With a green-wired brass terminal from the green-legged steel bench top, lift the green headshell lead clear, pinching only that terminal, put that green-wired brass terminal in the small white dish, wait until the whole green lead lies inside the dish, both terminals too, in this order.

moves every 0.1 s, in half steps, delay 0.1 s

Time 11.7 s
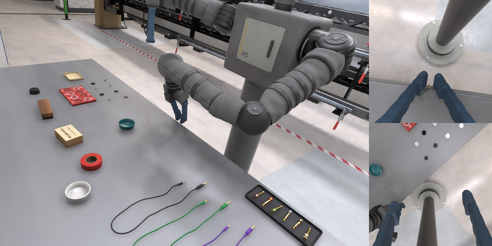C531 R471562508500600499484500599124e475522588 L514630467526594523567500426013e560581398

hold
hold
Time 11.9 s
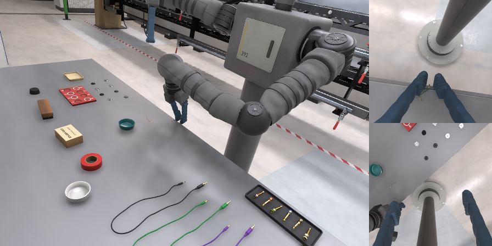C531 R471562508500600499484500599124e475522588 L514631467526594523567500426013e560581398

L500500500500500500487
hold
L499500501
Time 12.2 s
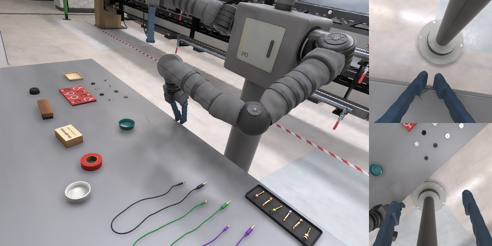C531 R471562508500600499484500599124e475522588 L514631467526594523567500426012e560581398

hold
hold
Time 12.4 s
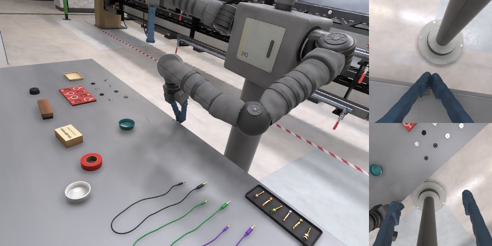C531 R471562508500600499484500599124e475522588 L514631467526594523567500426000e560581398

hold
hold
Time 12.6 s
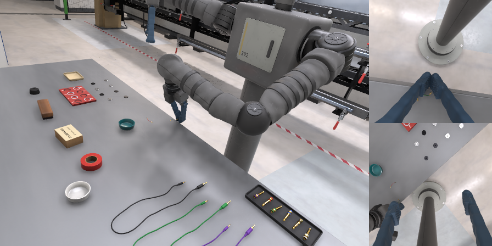C531 R471562508500600499484500599124e475522588 L514631467526594523567500426000e560581398

hold
hold
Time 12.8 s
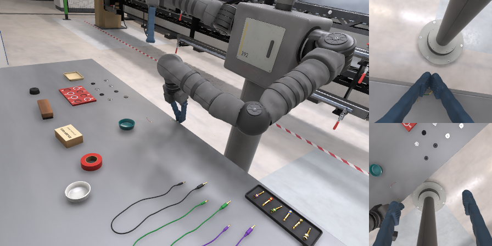C531 R471562508500600499484500599124e475522588 L514631467526594523567500426000e560581398

hold
hold
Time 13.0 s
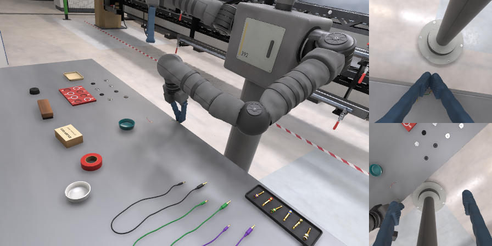C531 R471562508500600499484500599124e475522588 L514631467526594523567500426000e560581398

hold
hold
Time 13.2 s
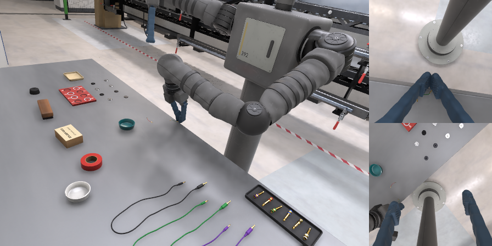C531 R471562508500600499484500599124e475522588 L514631467526594523567500426000e560581398

hold
hold
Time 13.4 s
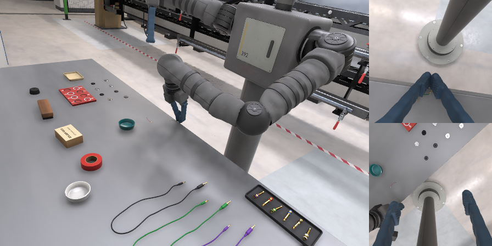C531 R471562508500600499484500599124e475522588 L514631467526594523567500426000e560581398

hold
L503498503500500500512
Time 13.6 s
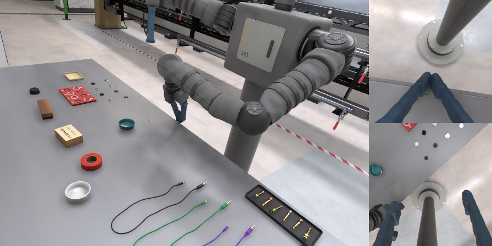C531 R471562508500600499484500599124e475522588 L514631467526594523567500426000e560581398

L507494504
L508486506
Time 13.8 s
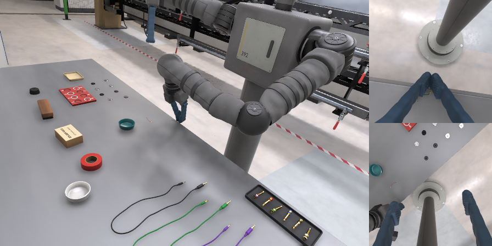C531 R471562508500600499484500599124e475522588 L514630467526594523567500426000e560581398

L507476504501504501500
L503470500504528504500
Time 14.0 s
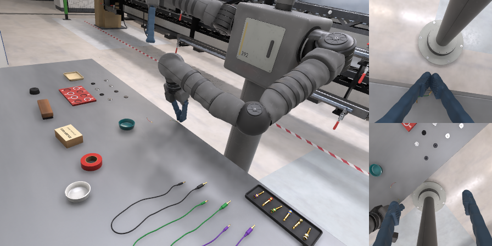C531 R471562508500600499484500599124e475522588 L515629468525594523567500425008e560580398

L503470494507556510500
L500474489511590517500
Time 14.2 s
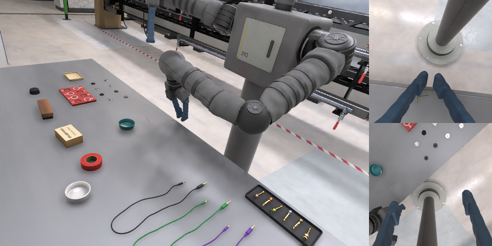C531 R471562508500600499484500599124e475522588 L515627467526594521559502419012e558577397

L500478486515616521500e475432489
L499482482517632526500e476430487
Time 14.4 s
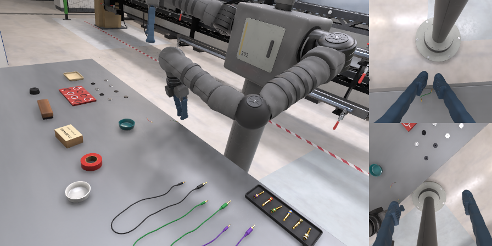C531 R471562508500600500484500599124e475522588 L515625466526595518535508407012e556572396

L494486480518642527500e482430487
L493492479520646528500e485432484
